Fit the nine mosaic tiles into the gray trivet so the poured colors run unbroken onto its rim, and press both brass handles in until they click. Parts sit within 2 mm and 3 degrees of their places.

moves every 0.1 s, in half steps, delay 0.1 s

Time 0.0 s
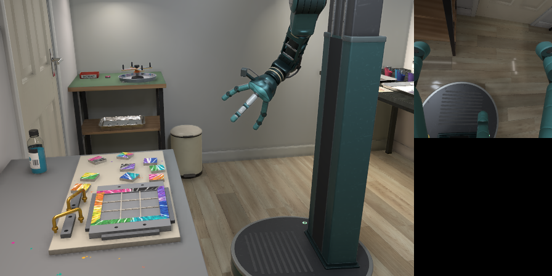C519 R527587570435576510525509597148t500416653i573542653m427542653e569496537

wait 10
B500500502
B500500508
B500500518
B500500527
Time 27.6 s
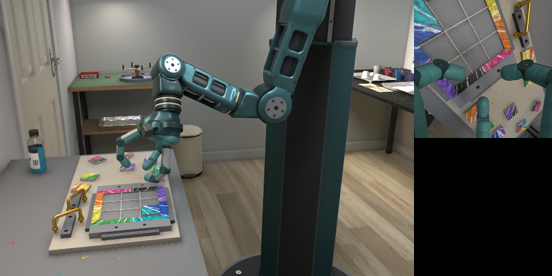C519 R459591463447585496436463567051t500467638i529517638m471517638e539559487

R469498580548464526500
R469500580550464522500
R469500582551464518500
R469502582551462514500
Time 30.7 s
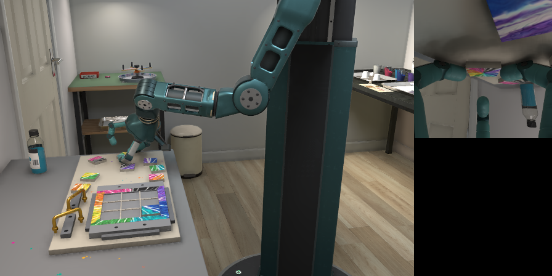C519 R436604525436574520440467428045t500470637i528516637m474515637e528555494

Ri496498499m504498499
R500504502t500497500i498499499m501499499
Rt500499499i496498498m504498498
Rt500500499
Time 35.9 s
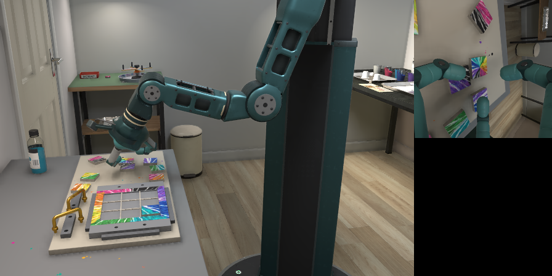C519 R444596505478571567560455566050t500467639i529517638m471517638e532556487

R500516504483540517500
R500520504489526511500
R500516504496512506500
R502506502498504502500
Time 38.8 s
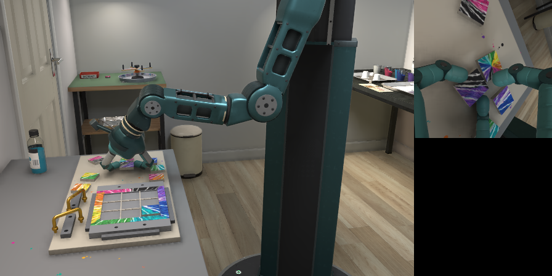C519 R445601504481575563579473556038t500470636i519511634m474515636e535558487

R529474440496496506500
R539478419496496502500
R542484409496496500500
R544490409496494498500
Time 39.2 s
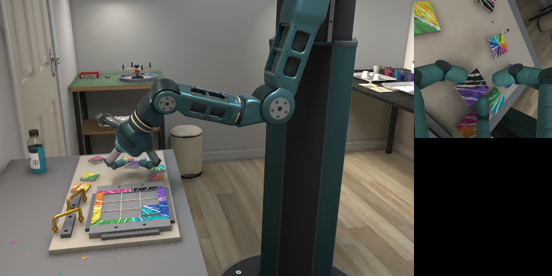C519 R452597488477576560577477559038t500470636i519511634m474515636e541559484

R544492407496494498500
R544492407496496496500
R541498413498496494500
R534504423501496492500
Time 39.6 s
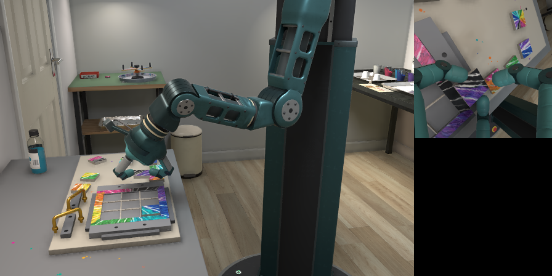C519 R461596468477578558574476562038t500470636i519511634m474515636e543559480

R525512446503498490500
R515518469505498488500t500504499m505496498
R505514486m505496498
R500504496m505495498
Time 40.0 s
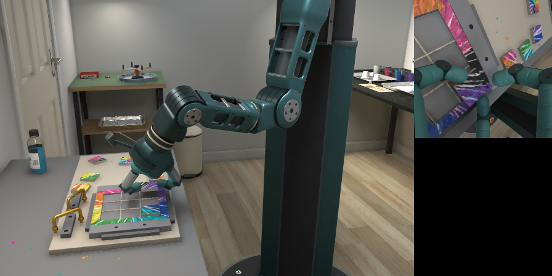C519 R465598460481578560572470563038t500470637i519511634m475515637e541558476

Ri500500501m504496498
Rm505495497
R500500500500502500500m504495497
R500504500504508502500m504495497
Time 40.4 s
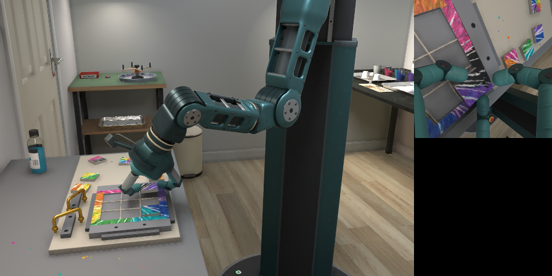C519 R465598460481578560572470563038t500470637i519511635m475515637e541558476

R500506500508510505500m504495497
R500508498506508504500i500500499m504495497
R500508498m504495497
R500506500m504495497
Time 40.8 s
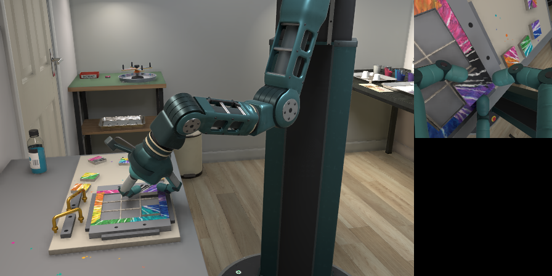C519 R465600460483575563576470557038t500470637i519511634m475515637e540557474

R500504502m504495497
Rm504495497
Rm504495497
Rm504494497
R500500500m504494497
Rt500503499m503496498
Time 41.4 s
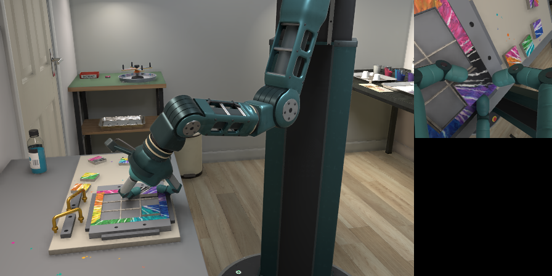C519 R465601460483575563576470557038t500469637i519511634m475515637e540558475

R500502500t500501499m501499499
Rt500500501m499500500
Rt500498502i501501500m499501500
R500496498t500498503i502501500m498501500
R500494498t500498503i505503501m496502502
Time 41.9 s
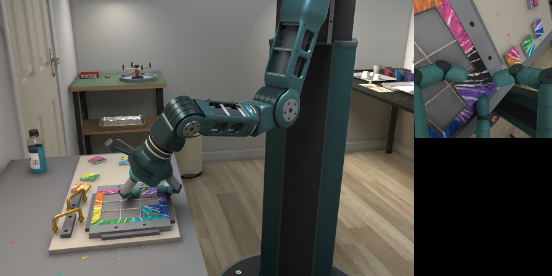C519 R465601460483575563576469557039t500468638i520511634m474515637e540557475

Rt500499500i508505504
Rt500500498m498501501
Rt500500498i505503503
Ri503502501
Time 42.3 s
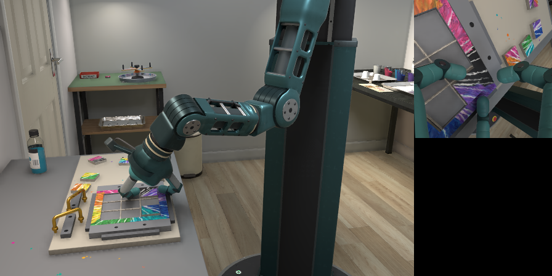C519 R465600460482575563576470557048t500467639i527516637m471517638e540557474

R500490502498500504500t500499500
R498480504493500507500
R489474517494496505500
R475476532496492502500
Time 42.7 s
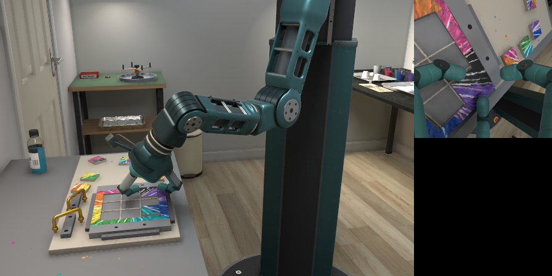C519 R465597461480577561577474559050t500467638i529517638m471517638e541558476

R457484555500486498500
R440490571502480494500
R433496581503476492500
R433498583503476492500
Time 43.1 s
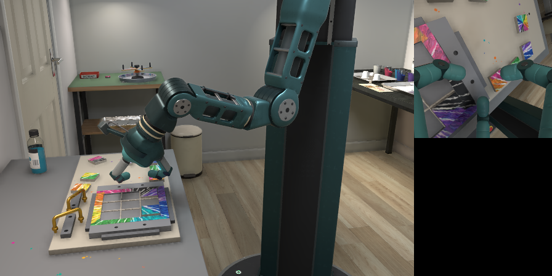C519 R454594473475577558568472567050t500466638i529517638m471517638e538558481

R433500583504476494500
R433500583504474498500
R433504583502474500500
R433504585502474500500
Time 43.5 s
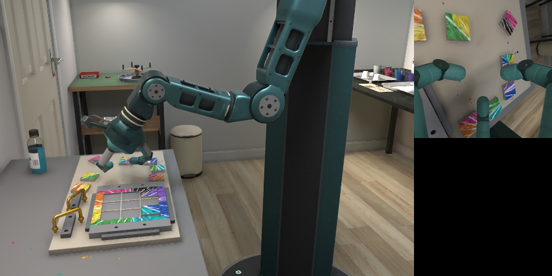C519 R440595491467577555554468578050t500466638i529517638m471517638e531556486

R433506583502474502500
R435508581500474504500
R439510577500476504500
R446510570498480502500
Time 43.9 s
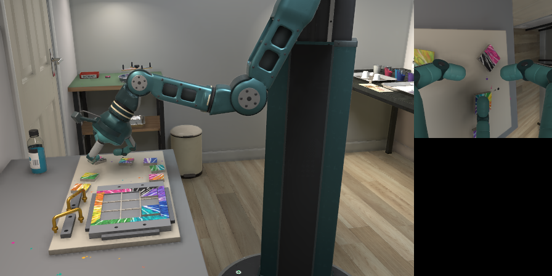C519 R425596509456576548539468586050t500466638i529517638m471517638e521552494

R460516549498486498500
R478520528498492494500
R491514511498496494500
R498504502
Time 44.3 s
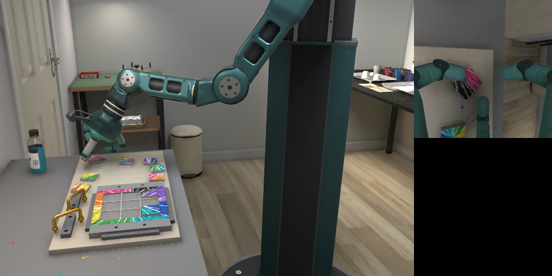C519 R418600518454578543530469590050t500466638i529517638m471517638e514547499

hold
hold
R500508498
R500516496
